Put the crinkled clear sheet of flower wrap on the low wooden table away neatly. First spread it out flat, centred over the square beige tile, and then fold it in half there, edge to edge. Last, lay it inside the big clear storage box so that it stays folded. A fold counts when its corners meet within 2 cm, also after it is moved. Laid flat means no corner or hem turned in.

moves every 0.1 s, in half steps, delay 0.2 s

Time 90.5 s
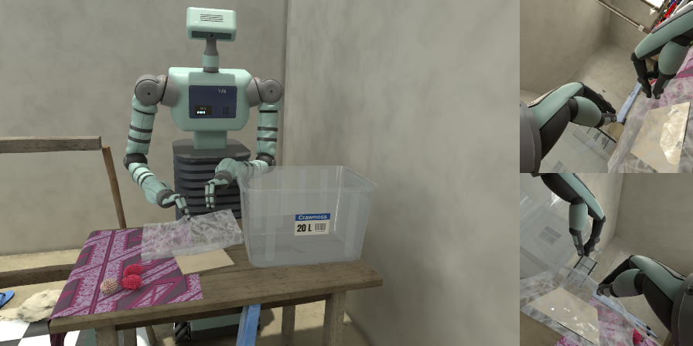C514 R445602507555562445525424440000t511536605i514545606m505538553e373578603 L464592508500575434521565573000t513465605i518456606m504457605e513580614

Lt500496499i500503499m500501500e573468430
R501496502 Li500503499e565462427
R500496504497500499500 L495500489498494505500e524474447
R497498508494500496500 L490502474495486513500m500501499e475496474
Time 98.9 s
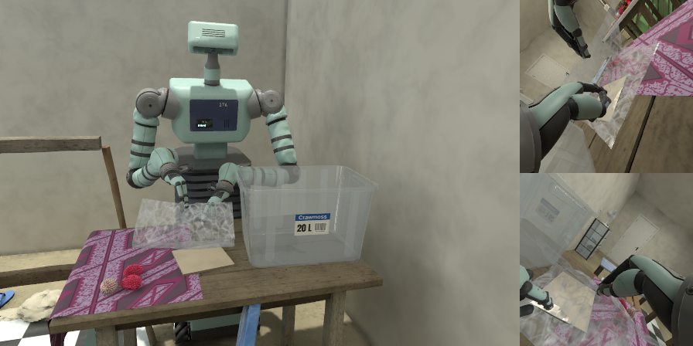C514 R445590505532590469530459414000t511536605i514545606m505538553e380592590 L462615523496596471528529592000t528434579i524407602m505466553e532587598

L487510468
L491506476
L494502483
L498500492
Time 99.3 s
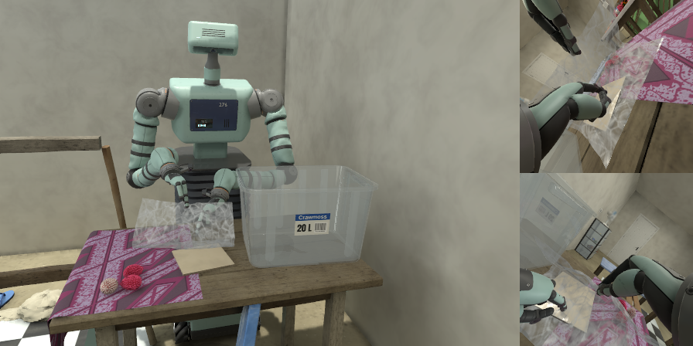C514 R445590505532590468530459414000t511536605i514545606m505538553e380592590 L459618516496596471528529592000t528434579i524407602m505466553e528585593

hold
L499496503
hold
L499498498
L497504493
R500496500501500502500 L492508488
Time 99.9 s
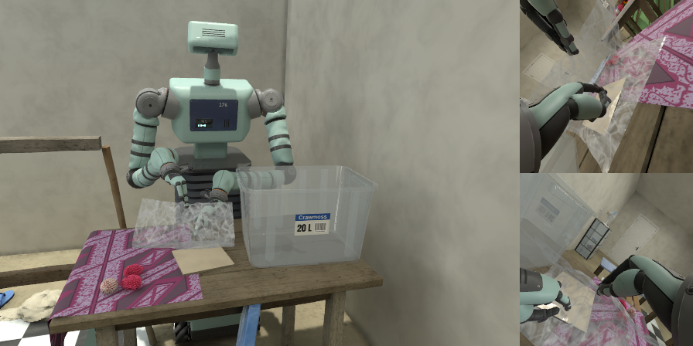C514 R445590505532589468530459414000t511536605i514545606m505538553e380592590 L459619515496596471528529592000t528434579i524407602m505466553e528585592

R503496496504500503500 L490512483
R504496489510498502500 L490516478
R506494480518496505500 L492516482
R509494472523496507500 L492512488
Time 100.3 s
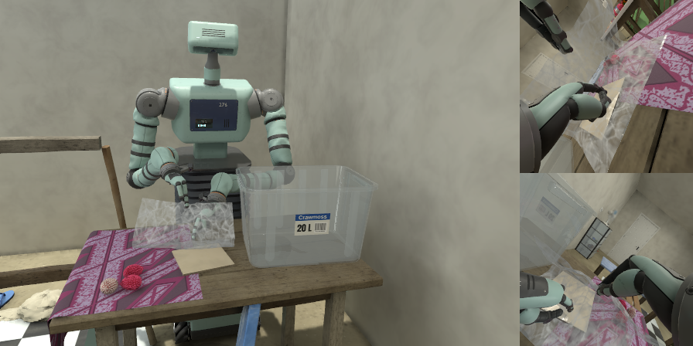C514 R446590505531591471531461413000t511536605i514545606m505538553e382592587 L457621511496596471528529592000t528434579i524407602m505466553e525584589

R513492465528494509500 L497512495
R513490463533492509500 L499508498
R514490460534492511500e534476407
R514492460531494510500e524470409 L499498503
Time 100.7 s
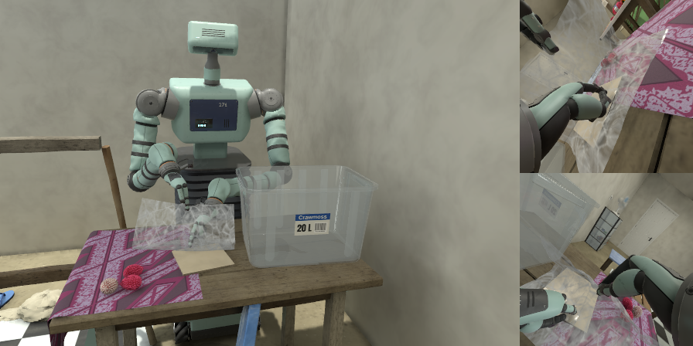C514 R447590499527595487535477409000t511536605i514545606m505538553e387591575 L456625509496596471528529592000t528434579i524407602m505466553e523584588

R512494464528496509500
R509494472521498508500
R507494481514500507500 L501496502
R504494489508500503500
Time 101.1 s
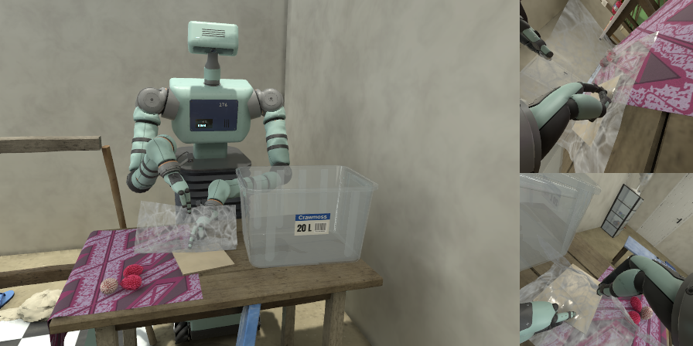C514 R450589490520597514541505409000t511536605i514545606m505538553e395584554 L456626509496596471528529592000t528434579i524407602m505466553e523584588

R503496496503500501500
hold
hold
hold
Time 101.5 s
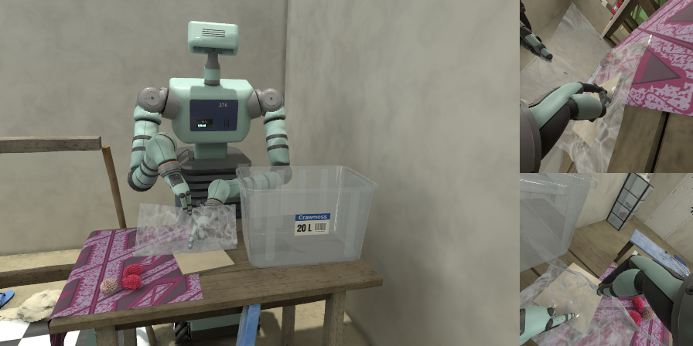C514 R451589488518597519541510409000t511536605i514545606m505538553e396582551 L456625509496596471528529592000t528434579i524407602m505466553e523584588

hold
hold
R500496500503500501500
R501496497506500504500
R502498495511500506500
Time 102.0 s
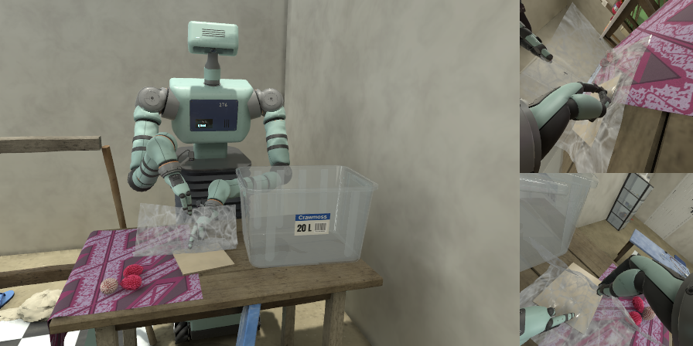C514 R451589488518597519541511409000t511536605i514545606m505538553e396582551 L456625509496596471528529592000t528434579i524407602m505466553e523584588

R503498492517500508500
R505498491520500510500
R506496489523500511500
R505498487523500511500
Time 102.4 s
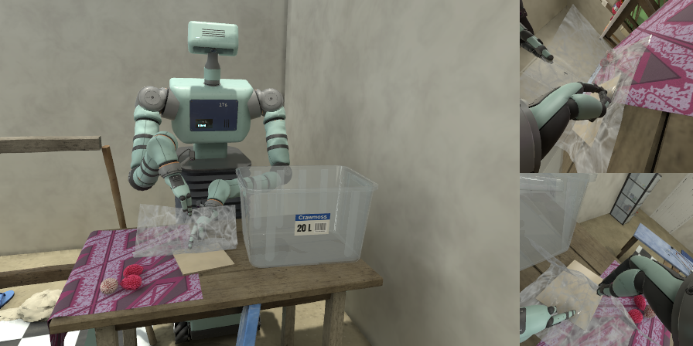C514 R451589487513595529540522411000t511536605i514545606m505538553e400579546 L456625509496596471528529592000t528434579i524407602m505466553e523584588

R505502487522500510500
R506504484520500510500
R505506482518500509500
R505504487514500507500
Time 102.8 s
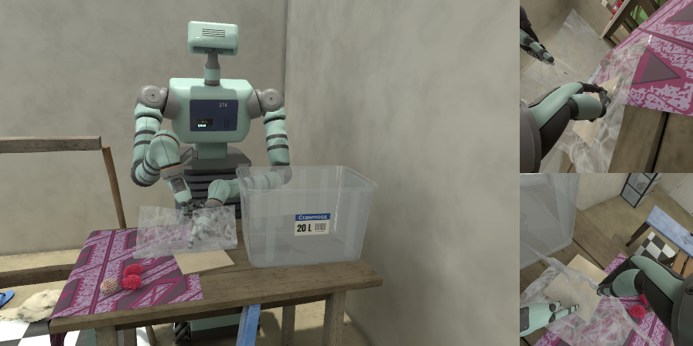C514 R452590484506589546538541417000t511536605i514545606m505538553e405572538 L456625509496596471528529592000t528434579i524407602m505466553e523584588

R503500492508500503500
R501498497503500501500
hold
hold
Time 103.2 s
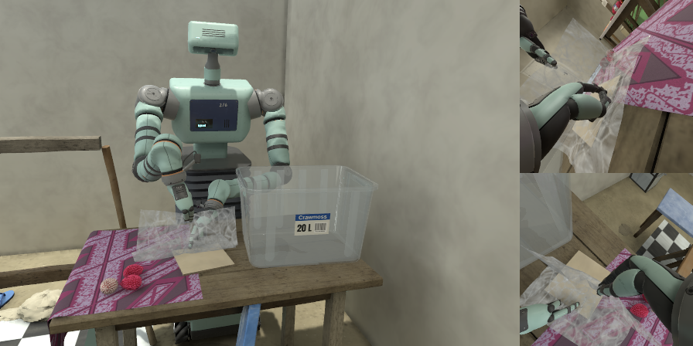C514 R453591481502584554536550421000t511536605i514545606m505538553e407568535 L456626509496596471528529592000t528434579i524407602m505466553e523584588

hold
hold
R500496504
R500494504
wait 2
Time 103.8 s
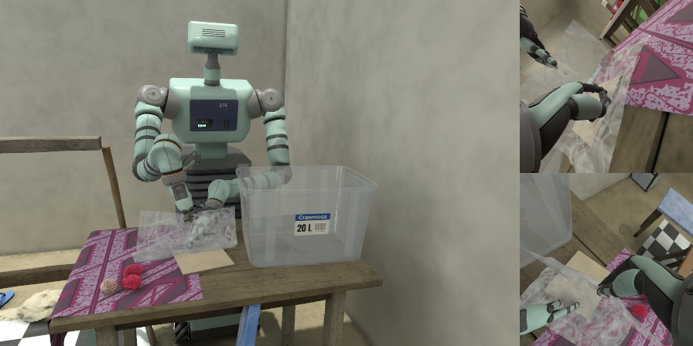C514 R453591481502584554536550421000t511536605i514545606m505538553e407568535 L456625509496596471528529592000t528434579i524407602m505466553e523584588

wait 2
R500498500501504502500 L501498502
R500500496501506502500 L501500502
R500504491503510501500
R499506487504514500500
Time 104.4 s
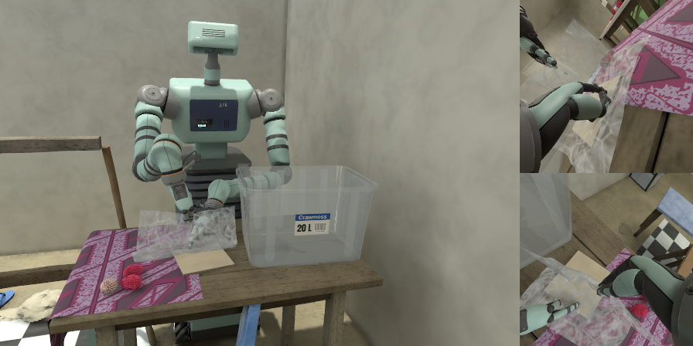C514 R453591481502584554534550421000t511536605i514545606m505538553e407568534 L456626509496596471528529592000t528434579i524407602m505466553e523584588

R498508486503516501500
R499510483503514501500
R501510484503510501500
R501510484501506502500
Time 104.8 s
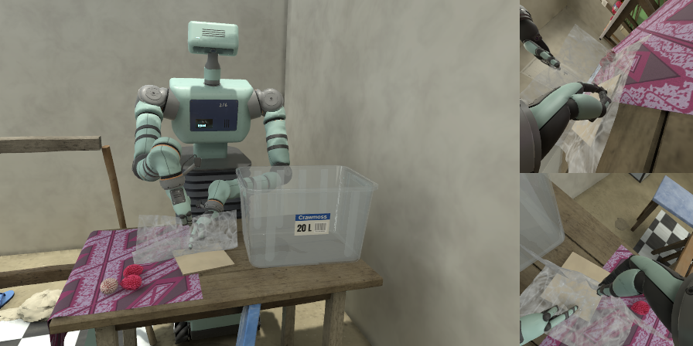C514 R453594477508582556526553419000t511536605i514545606m505538553e408566533 L456626509496596471528529592000t528434579i524407602m505466553e523584588

R500508487501504502500
R499506489500504500500
hold
hold
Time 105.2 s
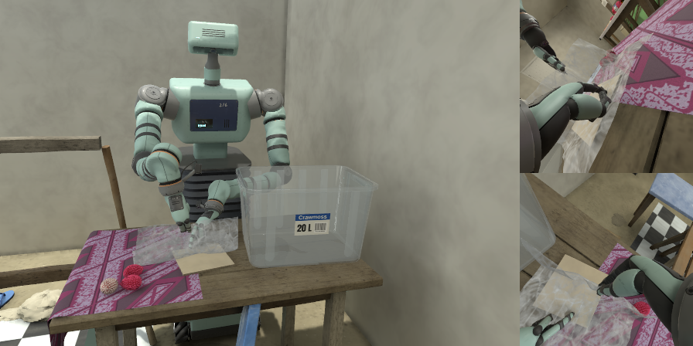C514 R453596473509581557522555419000t511536605i514545606m505538553e409563531 L456626509496596471528529592000t528434579i524407602m505466553e523584588

hold
hold
hold
hold
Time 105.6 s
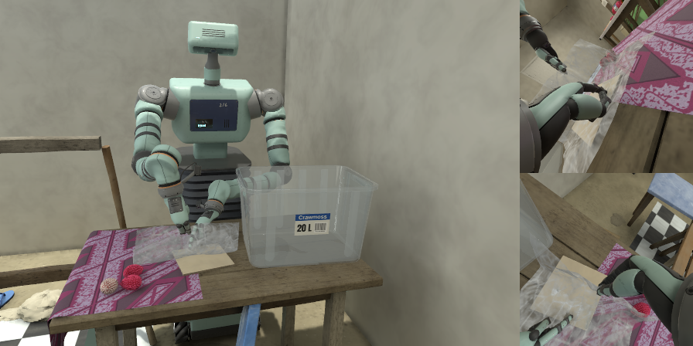C514 R453597473510582557521554419000t511536605i514545606m505538553e408564531 L456626509496596471528529592000t528434579i524407602m505466553e523584588

hold
L499490498
L499482494
L498482481499496503500e497490479
L498488468498494505500
L499492461496492506500
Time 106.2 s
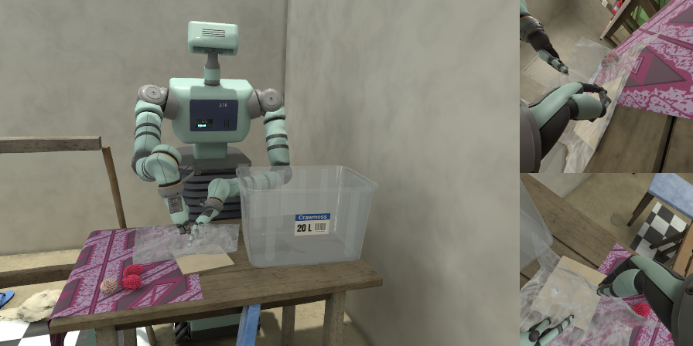C514 R453597473510582557521554419000t511536605i514545606m505538553e408564531 L456624507496596471527529592000t528434579i524407602m505466553e523584587

L499496461496492506500
L498504472498494505500
L500510485
L501512493
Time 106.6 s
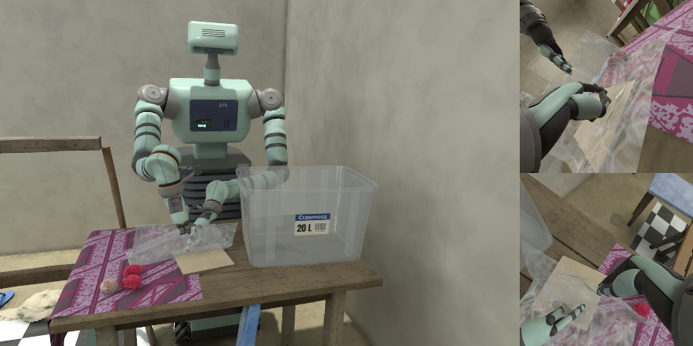C514 R453597473510582557521554419000t511536605i514545606m505538553e408564531 L455624498493595469520532593000t528434579i524407602m505466553e519582582

L501510497
L500504500
L501500502
Li500501500
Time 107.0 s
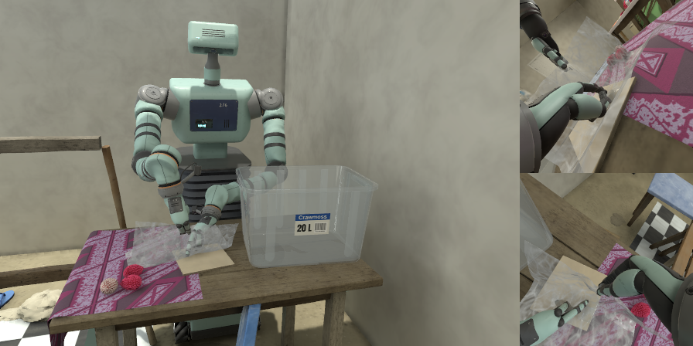C514 R453597473510582557521554419000t511536605i514545606m505538553e408564531 L455626497493595469520532593000t528434579i524407602m505466553e518582582

hold
hold
Li499501500
hold
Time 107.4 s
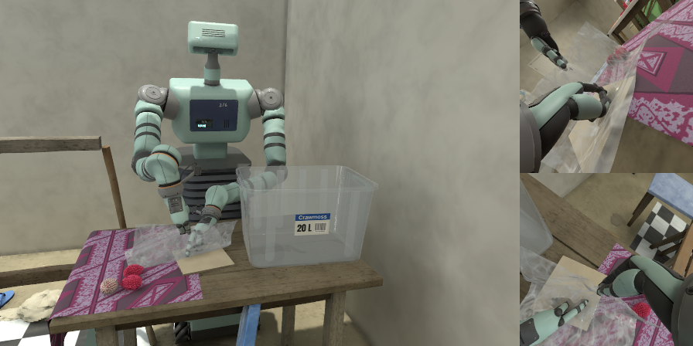C514 R453597473510582557521554419000t511536605i514545606m505538553e408564531 L455627497493595469520532593000t528434579i524407602m505466553e518582582

hold
hold
hold
Li501501501
